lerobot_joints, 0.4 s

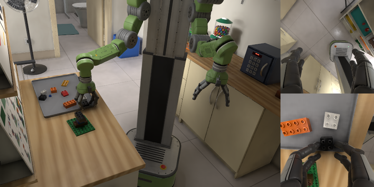R joints 24 -29 50 66 146 106 -17, 365 -326 24, -1 0 -100, -76 65 1, 36, tips 19 -26 147, 18 26 147, -18 27 147, -18 -27 147. L joints 19 -41 68 88 65 -154 136, 354 292 204, 0 0 -100, 0 -100 0, 126, tips 18 74 147, 18 -74 147, -18 -74 147, -18 74 147. Torso joints 833. Base. Camera 1341 169 781, -83 -18 -53, -25 96 7
{"right_j1.pos": 24.1, "right_j2.pos": -29.3, "right_j3.pos": 50.2, "right_j4.pos": 66.0, "right_j5.pos": 146.3, "right_j6.pos": 105.6, "right_j7.pos": -16.6, "right_grip.pos": 29, "right_thumb_x.pos": 18.6, "right_thumb_y.pos": -25.6, "right_thumb_z.pos": 146.9, "right_index_x.pos": 18.4, "right_index_y.pos": 26.5, "right_index_z.pos": 147.0, "right_middle_x.pos": -18.4, "right_middle_y.pos": 27.0, "right_middle_z.pos": 147.0, "right_ring_x.pos": -18.4, "right_ring_y.pos": -26.6, "right_ring_z.pos": 147.0, "left_j1.pos": 19.1, "left_j2.pos": -41.1, "left_j3.pos": 67.8, "left_j4.pos": 88.5, "left_j5.pos": 65.4, "left_j6.pos": -154.2, "left_j7.pos": 136.3, "left_grip.pos": 100, "left_thumb_x.pos": 18.4, "left_thumb_y.pos": 74.0, "left_thumb_z.pos": 146.6, "left_index_x.pos": 18.4, "left_index_y.pos": -74.1, "left_index_z.pos": 146.5, "left_middle_x.pos": -18.4, "left_middle_y.pos": -74.1, "left_middle_z.pos": 146.5, "left_ring_x.pos": -18.4, "left_ring_y.pos": 74.1, "left_ring_z.pos": 146.5, "t1.pos": 833.5, "forward.pos": 0.0, "left.pos": 0.0, "turn_left.pos": 0.0}

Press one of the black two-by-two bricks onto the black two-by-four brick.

{"right_j1.pos": 24.2, "right_j2.pos": -29.4, "right_j3.pos": 50.2, "right_j4.pos": 66.1, "right_j5.pos": 146.3, "right_j6.pos": 105.5, "right_j7.pos": -16.7, "right_grip.pos": 20, "right_thumb_x.pos": 18.6, "right_thumb_y.pos": -21.2, "right_thumb_z.pos": 147.0, "right_index_x.pos": 18.4, "right_index_y.pos": 22.6, "right_index_z.pos": 147.1, "right_middle_x.pos": -18.4, "right_middle_y.pos": 17.6, "right_middle_z.pos": 147.0, "right_ring_x.pos": -18.4, "right_ring_y.pos": -17.2, "right_ring_z.pos": 147.0, "left_j1.pos": 19.1, "left_j2.pos": -41.1, "left_j3.pos": 67.8, "left_j4.pos": 88.5, "left_j5.pos": 65.4, "left_j6.pos": -154.2, "left_j7.pos": 136.3, "left_grip.pos": 100, "left_thumb_x.pos": 18.4, "left_thumb_y.pos": 74.0, "left_thumb_z.pos": 146.6, "left_index_x.pos": 18.4, "left_index_y.pos": -74.1, "left_index_z.pos": 146.5, "left_middle_x.pos": -18.4, "left_middle_y.pos": -74.1, "left_middle_z.pos": 146.5, "left_ring_x.pos": -18.4, "left_ring_y.pos": 74.1, "left_ring_z.pos": 146.5, "t1.pos": 833.5, "forward.pos": 0.0, "left.pos": 0.0, "turn_left.pos": 0.0}
